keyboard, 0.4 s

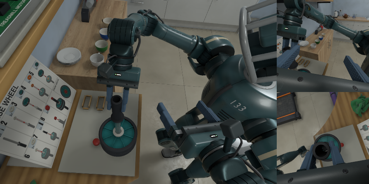R -33 438 267, -6 87 -49, -99 0 12, 31. L 135 359 222, -30 22 93, 94 24 25, 110. Base. Camera 1625, 6 80 59, 100 -7 0

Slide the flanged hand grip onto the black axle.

R> d1 f60 w1 x31
